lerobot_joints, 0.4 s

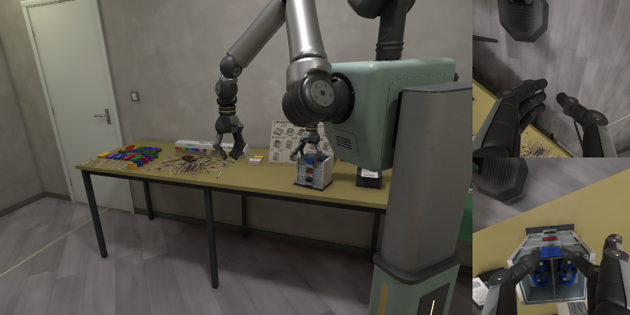R joints 98 26 -120 79 -64 12 116, 611 -192 162, 1 2 -100, 88 47 2, 31, tips 0 -26 145, 23 91 139, 0 22 146, -23 91 138. L joints 153 -16 146 133 30 26 80, 398 332 334, 1 1 -100, -1 100 1, 15, tips 0 17 144, 23 -15 146, 0 -16 146, -23 -15 146. Torso joints 835. Base. Camera -520 694 659, 87 -37 -32, -40 -91 -4
{"right_j1.pos": 98.3, "right_j2.pos": 25.7, "right_j3.pos": -120.0, "right_j4.pos": 79.0, "right_j5.pos": -63.7, "right_j6.pos": 12.1, "right_j7.pos": 116.1, "right_grip.pos": 24, "right_thumb_x.pos": 0.0, "right_thumb_y.pos": -26.0, "right_thumb_z.pos": 144.8, "right_index_x.pos": 23.0, "right_index_y.pos": 91.1, "right_index_z.pos": 138.5, "right_middle_x.pos": 0.0, "right_middle_y.pos": 22.4, "right_middle_z.pos": 146.4, "right_ring_x.pos": -23.0, "right_ring_y.pos": 90.9, "right_ring_z.pos": 137.7, "left_j1.pos": 152.6, "left_j2.pos": -15.9, "left_j3.pos": 146.4, "left_j4.pos": 133.2, "left_j5.pos": 30.4, "left_j6.pos": 26.3, "left_j7.pos": 79.8, "left_grip.pos": 12, "left_thumb_x.pos": 0.0, "left_thumb_y.pos": 17.5, "left_thumb_z.pos": 144.4, "left_index_x.pos": 23.0, "left_index_y.pos": -15.2, "left_index_z.pos": 146.3, "left_middle_x.pos": 0.0, "left_middle_y.pos": -15.6, "left_middle_z.pos": 146.2, "left_ring_x.pos": -23.0, "left_ring_y.pos": -15.3, "left_ring_z.pos": 146.3, "t1.pos": 834.8, "forward.pos": 0.0, "left.pos": 0.0, "turn_left.pos": 0.0}

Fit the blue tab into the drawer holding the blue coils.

{"right_j1.pos": 97.6, "right_j2.pos": 25.1, "right_j3.pos": -120.1, "right_j4.pos": 77.9, "right_j5.pos": -63.7, "right_j6.pos": 12.6, "right_j7.pos": 115.7, "right_grip.pos": 13, "right_thumb_x.pos": 0.0, "right_thumb_y.pos": -22.4, "right_thumb_z.pos": 144.0, "right_index_x.pos": 23.0, "right_index_y.pos": 95.5, "right_index_z.pos": 134.3, "right_middle_x.pos": 0.0, "right_middle_y.pos": 16.8, "right_middle_z.pos": 144.8, "right_ring_x.pos": -23.0, "right_ring_y.pos": 91.0, "right_ring_z.pos": 137.6, "left_j1.pos": 152.6, "left_j2.pos": -15.9, "left_j3.pos": 146.4, "left_j4.pos": 133.2, "left_j5.pos": 30.4, "left_j6.pos": 26.3, "left_j7.pos": 79.8, "left_grip.pos": 13, "left_thumb_x.pos": 0.0, "left_thumb_y.pos": 17.6, "left_thumb_z.pos": 144.3, "left_index_x.pos": 23.0, "left_index_y.pos": -15.3, "left_index_z.pos": 146.3, "left_middle_x.pos": 0.0, "left_middle_y.pos": -15.7, "left_middle_z.pos": 146.1, "left_ring_x.pos": -23.0, "left_ring_y.pos": -16.1, "left_ring_z.pos": 146.4, "t1.pos": 834.8, "forward.pos": 0.1, "left.pos": 0.1, "turn_left.pos": 0.0}
